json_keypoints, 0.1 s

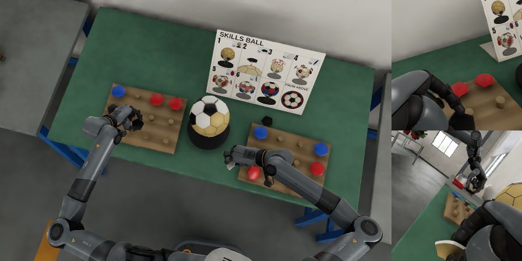R 500 -12 853, 3 40 -92, 17 90 40, 0, tips 17 38 123, 24 53 124, 6 52 124, -13 42 56. L 587 367 908, -2 -40 -91, -100 6 0, 12, tips 16 -27 123, 25 -65 125, 6 -45 63, -14 -42 56. Base. Camera 103 66 2334, 32 5 -95, 14 -99 0
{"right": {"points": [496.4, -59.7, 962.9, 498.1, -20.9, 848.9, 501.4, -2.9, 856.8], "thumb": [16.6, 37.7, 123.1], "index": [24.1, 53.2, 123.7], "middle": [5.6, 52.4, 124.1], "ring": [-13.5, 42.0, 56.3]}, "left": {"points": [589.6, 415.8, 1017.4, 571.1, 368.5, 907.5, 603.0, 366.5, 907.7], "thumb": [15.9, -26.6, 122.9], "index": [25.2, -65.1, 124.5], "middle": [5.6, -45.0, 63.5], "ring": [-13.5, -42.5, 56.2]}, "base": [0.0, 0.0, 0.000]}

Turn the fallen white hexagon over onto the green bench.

{"right": {"points": [493.9, -41.1, 954.2, 496.2, 4.0, 842.6, 498.8, 21.7, 851.6], "thumb": [17.0, 45.7, 120.7], "index": [24.1, 48.7, 122.1], "middle": [5.6, 48.9, 122.4], "ring": [-13.4, 42.0, 56.3]}, "left": {"points": [589.7, 415.8, 1017.3, 577.0, 368.0, 907.5, 597.2, 366.7, 907.6], "thumb": [17.6, -33.8, 121.2], "index": [24.7, -57.5, 122.4], "middle": [5.6, -45.0, 63.6], "ring": [-13.4, -42.1, 56.6]}, "base": [0.1, 0.0, 0.000]}
